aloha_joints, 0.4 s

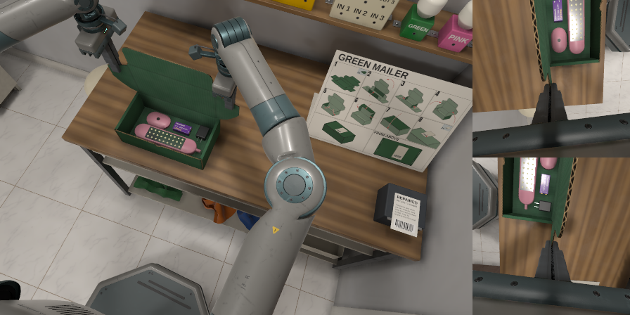R joints 107 7 -99 57 106 -91 -45, 743 -22 922, 5 0 -100, 100 7 5, 2. L joints 107 41 -97 75 99 -95 -49, 714 335 922, 5 1 -100, -99 -12 -5, 2. Torso joints 516. Base. Camera 280 -209 1659, 39 13 -91, 41 -91 5
[1.874, 0.708, -1.687, 1.307, 1.734, -1.667, -0.850, 0.02, 1.873, 0.120, -1.735, 0.998, 1.849, -1.586, -0.784, 0.01, 0.516, 0.000, 0.000, 0.000]

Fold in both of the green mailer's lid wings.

[1.900, 0.744, -1.715, 1.425, 1.765, -1.647, -0.130, 0.00, 1.925, 0.144, -1.809, 1.135, 1.920, -1.526, -0.008, 0.00, 0.517, 0.000, 0.000, 0.000]
